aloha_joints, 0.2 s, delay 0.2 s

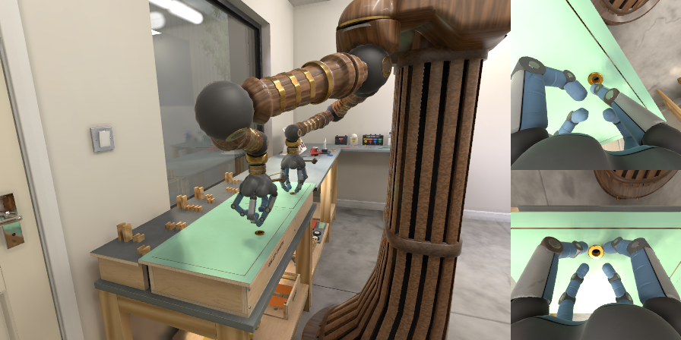R joints 73 76 -121 138 58 -81 26, 405 -269 46, 0 0 -100, 71 70 0, 47, tips 0 -34 179, 33 0 179, 0 33 178, -34 0 179. L joints 62 81 -121 138 60 -78 87, 410 220 56, 0 0 -100, -100 -8 0, 11, tips 0 -2 178, 32 0 133, 0 -33 134, -32 0 133. Torso joints 398. Base. Camera 79 1082 452, 36 -91 -22, -93 -36 -3
[1.079, 1.406, -2.111, 2.411, 1.047, -1.355, 1.517, 0.06, 0.000, -0.002, 0.178, 0.032, 0.000, 0.133, 0.000, -0.033, 0.134, -0.032, 0.000, 0.133, 1.281, 1.322, -2.105, 2.406, 1.004, -1.418, 0.459, 0.24, 0.000, -0.034, 0.179, 0.033, 0.000, 0.179, 0.000, 0.033, 0.178, -0.034, 0.000, 0.179, 0.398, 0.000, 0.000, 0.000]

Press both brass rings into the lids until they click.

[1.077, 1.386, -2.136, 2.393, 1.018, -1.347, 1.515, 0.08, 0.000, 0.000, 0.179, 0.035, 0.000, 0.132, 0.000, -0.034, 0.132, -0.034, 0.000, 0.133, 1.281, 1.322, -2.105, 2.406, 1.004, -1.419, 0.459, 0.16, 0.000, -0.023, 0.179, 0.022, 0.000, 0.179, 0.000, 0.023, 0.178, -0.023, 0.000, 0.179, 0.398, 0.000, 0.000, 0.000]
